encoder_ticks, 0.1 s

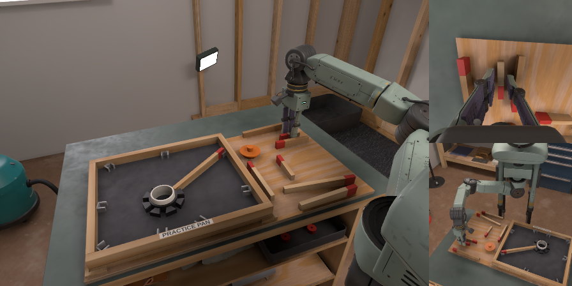R joints 73 104 -80 81 -77 102 -68, 710 -294 45, 0 0 -100, -98 20 0, 22. Torso joints 579. Base. Camera 157 365 545, 71 -45 -55, -55 -83 -3
2883,3230,1139,2973,1166,3208,1272,22,579,0,0,2048

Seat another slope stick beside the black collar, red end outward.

2885,3230,1139,2975,1167,3208,1272,0,579,0,0,2048
